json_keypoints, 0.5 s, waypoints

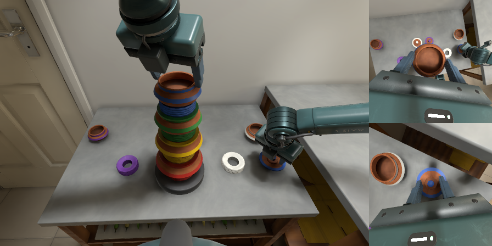R 459 -302 34, 26 -34 -91, -79 -61 0, 42. L 429 0 329, 48 -19 -86, -38 -92 0, 77. Base. Camera 113 -3 493, 74 -3 -67, -4 -100 0
{"right": {"points": [428.2, -261.3, 142.3, 483.8, -282.7, 33.7, 435.0, -320.3, 33.5]}, "left": {"points": [371.7, 23.6, 432.2, 410.5, -44.7, 329.3, 447.5, 45.2, 329.5]}, "base": [0.0, 0.0, 0.000]}

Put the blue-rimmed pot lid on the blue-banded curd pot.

{"right": {"points": [428.1, -261.3, 142.4, 467.3, -295.5, 33.8, 451.5, -307.7, 33.7]}, "left": {"points": [371.7, 23.4, 432.2, 407.9, -51.1, 329.2, 450.0, 51.5, 329.5]}}
